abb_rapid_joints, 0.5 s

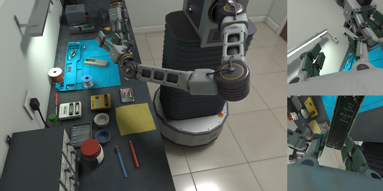R joints 78 37 -75 108 -81 64 -78, 502 60 934, -3 64 -77, -58 -64 -50, 49. L joints 77 72 -97 114 39 34 -170, 573 133 993, 41 -89 19, -76 -45 -47, 74. Torso joints 231. Camera 565 1044 1573, -12 -66 -74, -98 18 0
T_ROB_R: MoveAbsJ [77.7,37.3,-75.3,108.3,-80.7,63.6,-78.4], vmax, fine, tool0;
T_ROB_R: g_MoveTo 49.0;
T_ROB_L: MoveAbsJ [77.4,71.6,-97.5,113.6,38.6,34.3,-170.1], vmax, fine, tool0;
T_ROB_L: g_MoveTo 73.8;
Set_torso [230.6];

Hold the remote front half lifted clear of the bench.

T_ROB_R: MoveAbsJ [69.4,38.8,-70.5,116.8,-80.9,45.3,-73.7], vmax, fine, tool0;
T_ROB_R: g_MoveTo 39.4;
T_ROB_L: MoveAbsJ [63.3,72.2,-89.0,105.4,24.3,60.6,-172.9], vmax, fine, tool0;
